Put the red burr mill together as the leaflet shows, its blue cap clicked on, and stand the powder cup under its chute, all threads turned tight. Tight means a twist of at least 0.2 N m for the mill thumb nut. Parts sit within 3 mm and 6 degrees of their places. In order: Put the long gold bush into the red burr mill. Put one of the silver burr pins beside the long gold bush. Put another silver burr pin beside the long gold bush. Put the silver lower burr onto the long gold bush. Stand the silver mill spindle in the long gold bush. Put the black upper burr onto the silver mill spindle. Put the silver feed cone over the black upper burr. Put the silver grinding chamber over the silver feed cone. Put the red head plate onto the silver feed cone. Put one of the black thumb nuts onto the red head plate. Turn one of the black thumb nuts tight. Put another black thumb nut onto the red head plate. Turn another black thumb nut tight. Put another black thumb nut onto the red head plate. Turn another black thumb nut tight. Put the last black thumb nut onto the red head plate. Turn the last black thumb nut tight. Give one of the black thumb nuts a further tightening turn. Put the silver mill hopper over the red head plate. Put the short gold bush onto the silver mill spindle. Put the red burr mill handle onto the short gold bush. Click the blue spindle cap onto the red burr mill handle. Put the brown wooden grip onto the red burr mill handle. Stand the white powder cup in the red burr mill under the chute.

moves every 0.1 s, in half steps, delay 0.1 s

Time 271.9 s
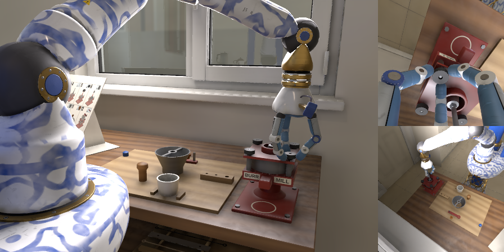C513 R559553418501600501413500549024t500480646i517510647m483510646e483460417

R500500500t500504498i493496496m505497497
R500500500498508500500t500506497i490494495m508495496
R500500500498550500500t500505497i491494495m507496496
R500500500500594500500t500507496i489493494m509495495
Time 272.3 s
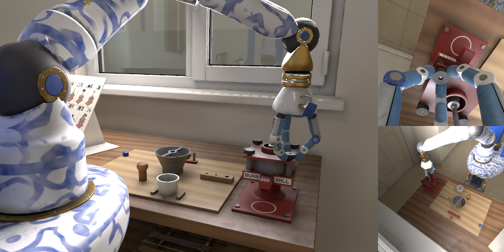C513 R559553418500600500416500555021t500481646i516509646m485509645e483461418

R500500498500616500500t500509496i486492493m511493494e490526527
R500498498500620500500t500512495i484491491m513492493
R500498500500620500500t500513494i483490490m516491491e492530527
R500500498500622500500t500515493i481489488m518490489
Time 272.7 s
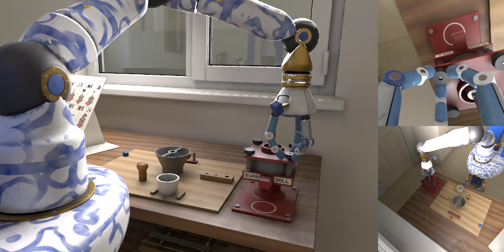C513 R559553418501600500498500600019t500482645i515509646m485508645e481467423

R500500500500620500500i480488487m519489488e494530523
R500498500500620500500
R500498500500620500500e495530518
R500498498500620500500
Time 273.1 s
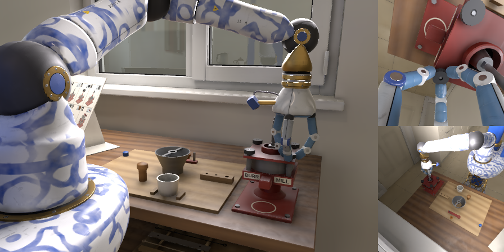C513 R559553418501600500569499572019t500482645i514509645m485508645e479473428

R500498500500620500500e497530516
R500498500500620500500
R500498500500618500500e497530514
R498498500500618500500
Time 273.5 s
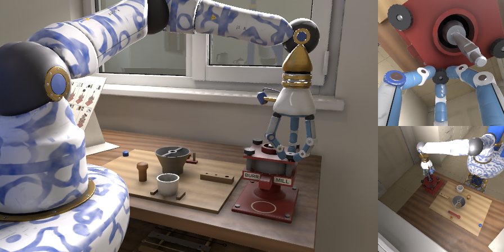C513 R559553418500600500600500491019t500482645i514509645m485508645e479480431

R498498500500618500500e497524510
R500498500500618498500i481487488
R500498500500620500500e501522508
R500498500500620500500
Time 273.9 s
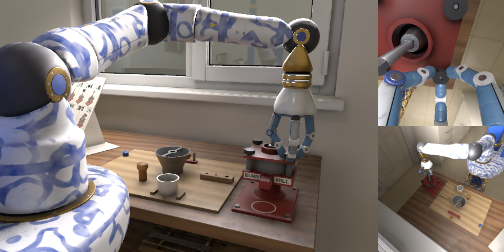C513 R559553418500600500555500417019t500482645i514509645m485508645e479485433

R500498500500620500500e499522508
R498498502500618498500
R500498502500620500500e498522506
R500498500500620500500
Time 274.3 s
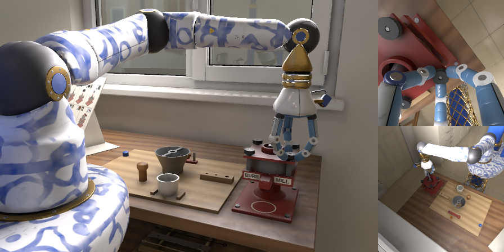C513 R559553418501600500470500405019t500482645i515509646m485509645e479489434

R500498500500620500500e502518504
R500500500500618500500t500511495i485490491m515492492
R502500502500618500500t500504499i495497498m505497498e502520504
R500498500500614500500t500499500i500501500m499500500
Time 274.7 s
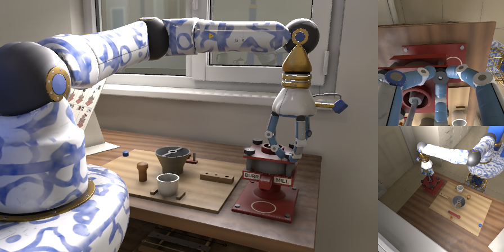C513 R559553418500600501407500464019t500482645i515509646m485509645e479493435

R500498500502570502500i501500500m499500500
R502498500508516503500t500498499i501501499m498500499
R502498498510454501500t500498499i501501499m498501499e513486491
R500498498510406499500t500497500i501501499m497501500e509484491
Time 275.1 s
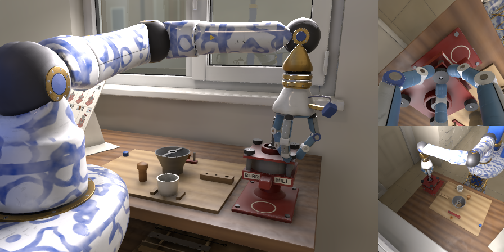C513 R559553418499600504400499499024t500480645i518510646m483510645e480492434

R500500498506386496500t500499500
R500500500504382494500e502486496
R498500500504380494500t500499500i502501500
R500500500503384492500t500498501i502501501m498501501e500486496
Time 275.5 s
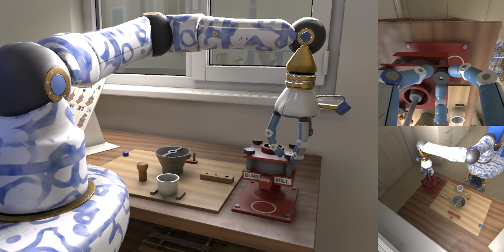C513 R559553418498600507435503424027t500478645i519511646m481511645e481488433

R500498500503384492500t500497501i502501501
R500498500503382492500t500498501i502501501m498502501e500486496
R500498498503382492500
R500500500503382492500e500482494
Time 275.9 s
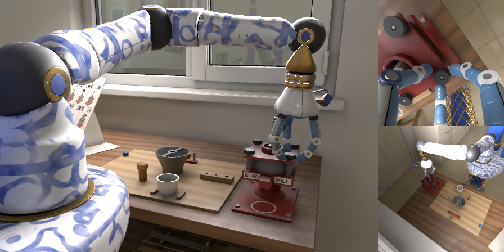C513 R559553418498600507516507402032t500476646i521512646m479512646e481485432

R500500500504382494500
R500500500501382492500t500499500m499500500e501480492
R500500500503382492500e500484494
R500500500503382492500
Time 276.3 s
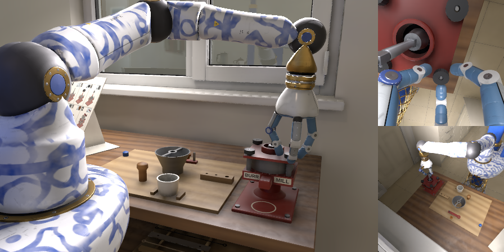C513 R559553418498600507587505451033t500475646i521512647m479513646e481481430

R500498500504382494500e503480490
R500498498502384494500
R500500500503382492500e501476488
R500500500503380492500
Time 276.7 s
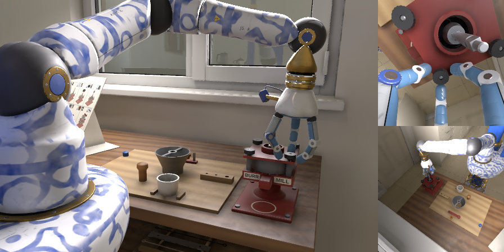C513 R559553418498600507593500536034t500475646i521512647m478512646e481476428

R500498500503382492500e503476486
R500498500503384492500
R500500500501382492500e503476484
R498500500501382492500
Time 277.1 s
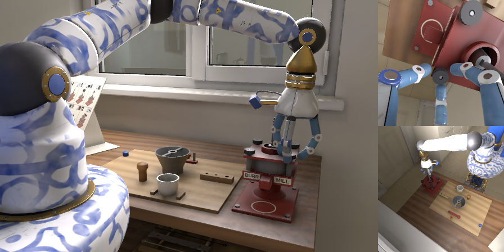C513 R559553418498600507521494598034t500475646i521512647m478512646e482470424

R498500500504382494500e505476482
R500498500502384494500
R500498500499382492500e503480484
R500498502497388490500t500502500i498499500m502499500
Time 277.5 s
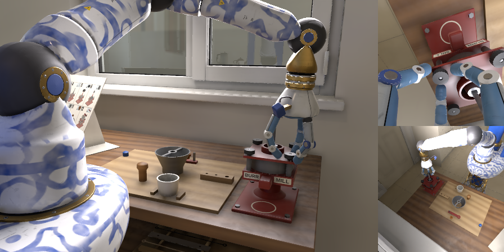C513 R559553418498600506446494584034t500475646i521512647m478512646e483465420

R500500500493430492500t500504500i496497500m504498500
R500500500492476495500
R500502500494498498500t500504500i496497500m504498500
Rt500504500i496498500m504498500
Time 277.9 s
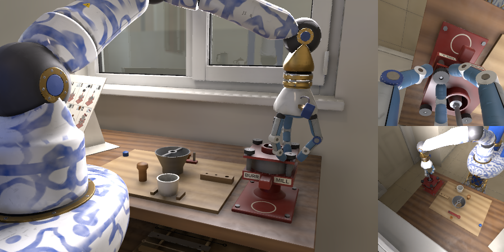C513 R559553418501600501416500555026t500478646i518510647m481511646e482464420

R500500500t500504500
Rt500503498i494497497m505497497
R500500502500508500500t500508496i487493493m512493493
R500500500500550500500t500512494i483490490m516491491e493514515
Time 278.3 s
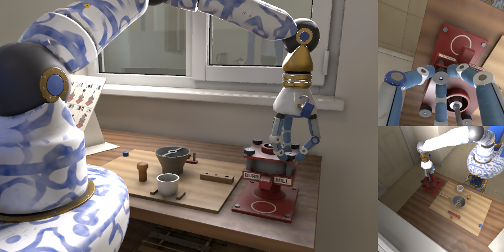C513 R559553418500600500418500557021t500481646i516509646m484509646e482464420

R500500500500594500500t500512494i482490489m516490490
R500498500500616500500t500514493i480490488m518489489e492530525
R500498500500620500500
R500498502500620500500i480490488e494530523
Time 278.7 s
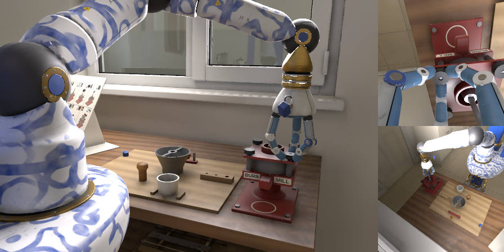C513 R559553418500600501471500596019t500482645i515508646m485509645e480470425

R500498500500620500500t500514493
R500498500500620500500e495530518
R500498500500618500500
R500498500500620500500e497526514
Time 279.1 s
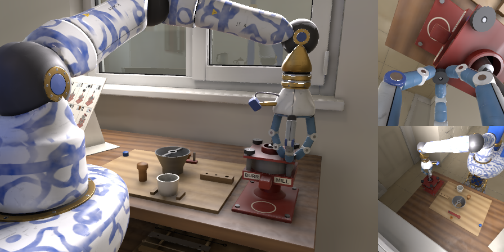C513 R559554418501600500557499582019t500482645i515508646m485508645e479476429

R500498500500618500500
R500498500500618500500e499526512
R500498500500620500500e499528512
R500498500500620500500e499530512
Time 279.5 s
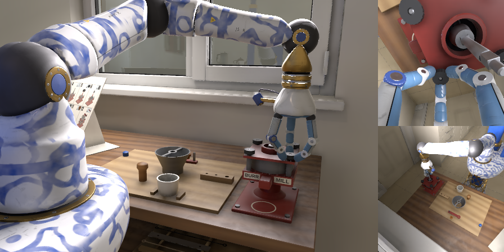C513 R559554418501600500600499507019t500482645i515509646m484508645e479482432

R500498500500620500500
R500498500500622500500e499522508
R498498500500622500500i482488489m519490489
R498498500500618500500e498520506
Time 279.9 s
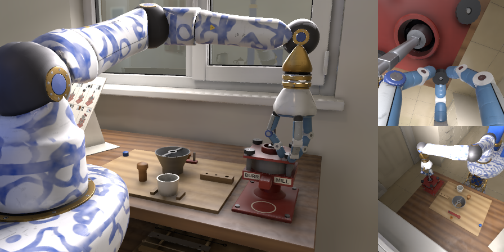C513 R559554418500600500568500426019t500482645i514509646m484508645e479487434

R500498500500620500500
R500498502500620498500e498520506
R500498500500618498500
R500498502500618500500e500516504
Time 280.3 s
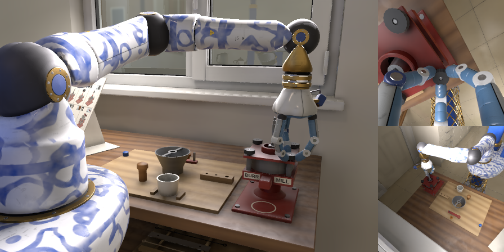C513 R559554418501600500484500401019t500483645i515508646m485509645e479491435

R500498502500620500500e502518504
R500498502500620500500t500513493i480491488m517489489e500518504
R500498500500620500500t500509496i484495492m513490493
R500500500500620500500t500503499i494499498m504496498e502514502
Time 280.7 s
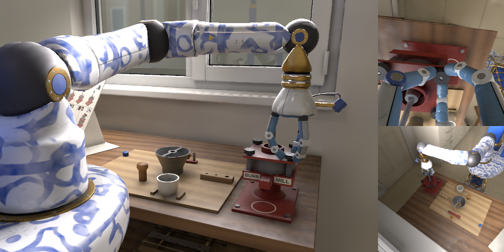C513 R559554418501600500413500450019t500483645i517504646m486511645e479494435

R500498500502612500500t500499500i500501500m499500500
R500498500504570502500t500498500i501502500m498500500e504508500
R500498498506516504500t500498500i501502500m498500500
R500498498508454503500t500497500m497501500
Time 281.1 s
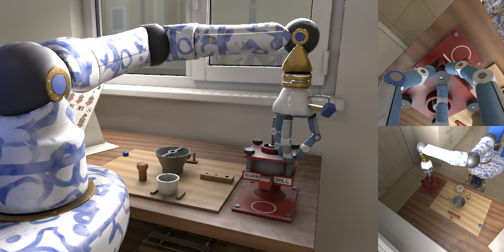C513 R559553418500600502401500512023t500481645i520505646m484511646e480496435

R500498500510406499500t500497500i502503500e509480491
R500500500508386495500m498501500
R500500500506382494500t500498500i502503500m497501500e502488496
R498500500504380494500t500498501i501503500
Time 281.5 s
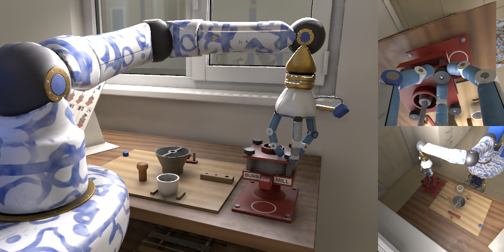C513 R559553418498600507415502447029t500478645i521508646m482512646e481492434

R500498500503380492500t500498501i500503500m497500501e498488498
R500498500503382492500i500503500
R500500500503382492500e500484496
R500500500503380492500t500499500e500486496
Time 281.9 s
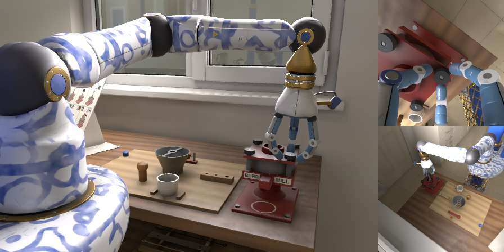C513 R559553418498600507489507401033t500476646i522512646m479513647e481489433

R500500498503382492500
R500500500503382492500e500486496
R500498500503382492500
R500500500502382494500e502484494
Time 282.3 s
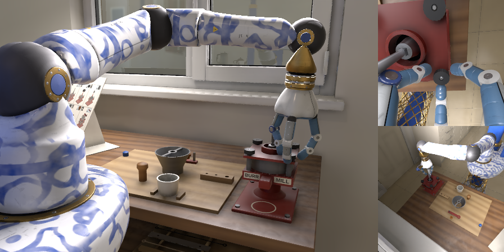C513 R559553418498600507570506429034t500475646i522512646m479513647e481485432

R500498498502382494500
R500500498503382492500e500484494
R500500500503382492500
R500500500503382492500e501482492
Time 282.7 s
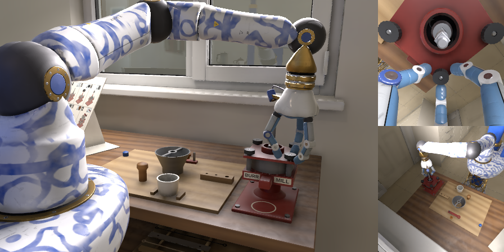C513 R559553418498600507600501509034t500475646i522512646m479513647e481481430

R500498500504380494500
R500498500502382494500
R500498500503380492500e501476488
R500500500503382492500
